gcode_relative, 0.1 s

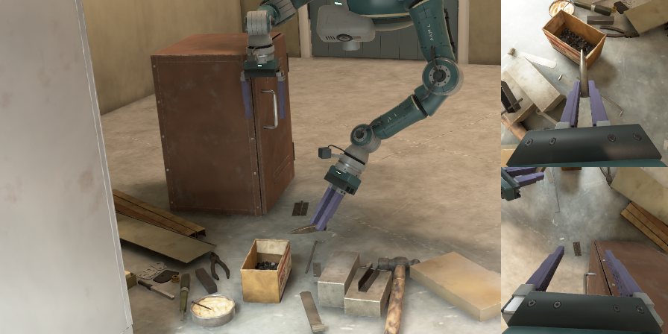R 347 27 320, 0 1 -100, 82 -57 -1, 80. L 304 272 106, 60 12 -79, 24 -97 4, 16. Camera 801 1808 841, -21 -92 -34, -97 25 -8

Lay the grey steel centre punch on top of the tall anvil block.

T2 G91 G1 X-1.0 Y24.1 Z1.5 A0.4 B1.0 C5.6 S0.5
